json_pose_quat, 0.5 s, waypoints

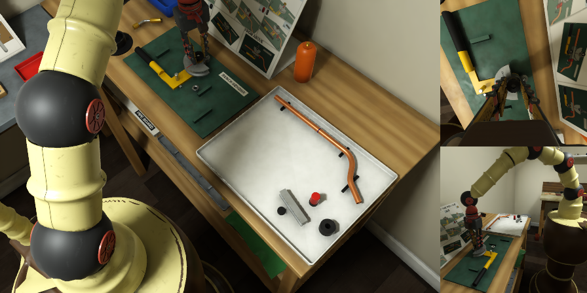R 660 293 70, -1 0 -100, 92 -40 0, 32. Camera 68 -328 943, 36 35 -86, 61 -79 -7
{"arm": {"position": [0.660, 0.293, 0.070], "rotation": [0.000, 0.836, 0.549, -0.004], "gripper": 0.032}}

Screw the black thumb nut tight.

{"arm": {"position": [0.660, 0.294, 0.070], "rotation": [0.003, 1.000, 0.020, -0.003], "gripper": 0.028}}
